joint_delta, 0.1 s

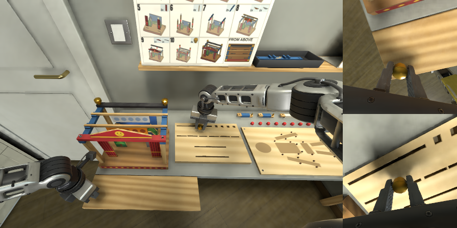R joints 74 31 -104 70 -96 64 -116, 508 -204 59, 0 0 -100, -37 -93 0, 26. L joints 53 67 -99 121 52 -63 29, 275 267 40, 0 0 -100, -58 -81 0, 26. Torso joints 482. Base. Head -7 47. Camera 119 -10 595, 68 -8 -73, -12 -99 0

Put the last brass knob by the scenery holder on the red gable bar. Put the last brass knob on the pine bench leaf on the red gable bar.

R540519501582497534466494 L515528539545535456615494 B500500500
